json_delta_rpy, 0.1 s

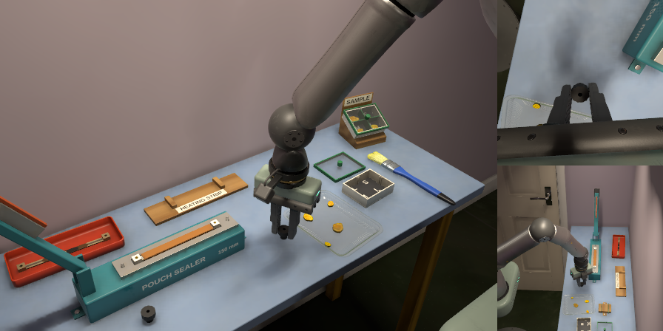R 476 153 44, 0 0 -100, 88 48 0, 22. Camera -42 614 685, 66 -48 -58, -58 -81 1

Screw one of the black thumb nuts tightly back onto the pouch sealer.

{"arm": {"position": {"x": 4.1, "y": 4.8, "z": 16.6}, "rotation": {"roll": 0.0, "pitch": -0.1, "yaw": 4.6}, "grip": 0.10}}
